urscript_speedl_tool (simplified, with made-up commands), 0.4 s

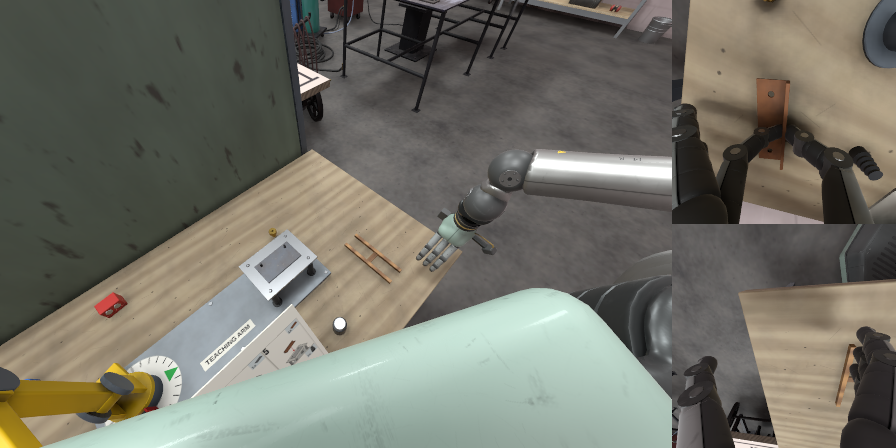R 313 619 358, 3 99 17, -70 14 -70, 126, tips 0 -86 138, 23 85 140, 0 85 140, -23 84 140. L -535 697 -328, 0 100 -1, 42 0 91, 0, tips 0 9 144, 23 -96 135, 0 -6 146, -23 -95 136. Base. Camera 708, 0 83 56, 100 0 0

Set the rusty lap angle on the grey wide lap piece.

right: speedl(in_tool([0.000, 0.000, 0.000, 0.00, 0.00, 0.00]), a=5)
right: rq_move(0)
right: set_thumb([0.000, 0.000, 0.000])
right: set_index([0.000, 0.000, 0.000])
right: set_middle([0.000, 0.000, 0.000])
right: set_ring([0.000, 0.000, 0.000])
left: speedl(in_tool([0.001, 0.000, -0.075, -0.01, 0.00, 0.00]), a=5)
left: rq_move(255)
left: set_thumb([0.000, 0.000, 0.000])
left: set_index([0.000, 0.016, 0.010])
left: set_middle([0.000, 0.000, 0.000])
left: set_ring([0.000, 0.022, 0.013])
set_base([0.000, 0.000, 0.000])
